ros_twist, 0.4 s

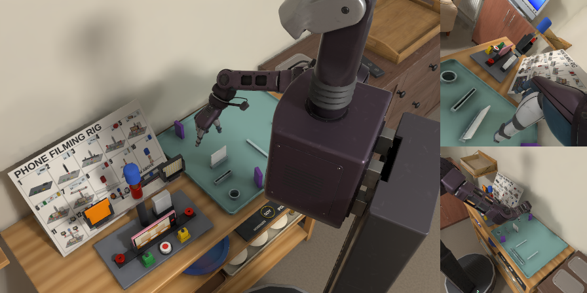R 441 -293 138, 1 1 -100, 38 92 1, 54, tips 13 -6 104, 13 85 105, 6 36 62, -8 34 55, -18 33 50. Base. Camera -37 517 1184, 31 -57 -76, -89 -47 -1

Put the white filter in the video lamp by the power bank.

twist: {linear: {x: -0.053, y: -0.023, z: -0.074}, angular: {x: -0.01, y: 0.01, z: 0.07}}
gripper: {position: 0.054}
thumb: {thumb_x: 0.000, thumb_y: 0.000, thumb_z: 0.000}
index: {index_x: 0.000, index_y: 0.000, index_z: 0.000}
middle: {middle_x: 0.000, middle_y: 0.000, middle_z: 0.000}
ring: {ring_x: 0.000, ring_y: 0.000, ring_z: 0.000}
little: {little_x: 0.000, little_y: 0.000, little_z: 0.000}
cmd_vel: {linear: {x: 0.000, y: 0.000}, angular: {z: 0.000}}
